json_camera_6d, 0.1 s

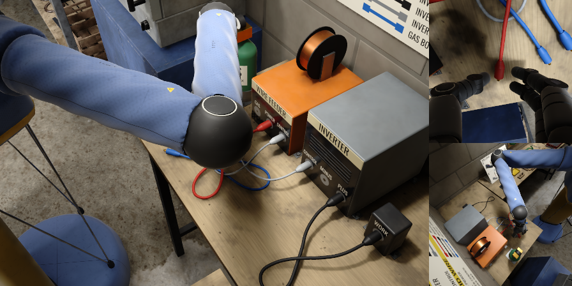R -12 -90 1331, -2 56 83, -97 20 -16, 36, tips 0 -30 177, 15 29 178, -15 28 178. Base. Camera 1011, -6 -66 -75
{"arm": {"position": [-0.012, -0.090, 1.331], "rotation": [0.258, 0.803, -0.537, -0.966, 0.201, -0.164], "gripper": 0.036, "thumb": [0.000, -0.030, 0.177], "index": [0.015, 0.029, 0.178], "middle": [-0.015, 0.028, 0.178]}, "base": [0.000, 0.000, 0.000]}

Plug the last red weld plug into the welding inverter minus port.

{"arm": {"position": [-0.012, -0.088, 1.334], "rotation": [0.252, 0.805, -0.537, -0.967, 0.196, -0.160], "gripper": 0.036, "thumb": [0.000, -0.030, 0.177], "index": [0.015, 0.027, 0.178], "middle": [-0.015, 0.027, 0.178]}, "base": [0.000, 0.000, 0.000]}
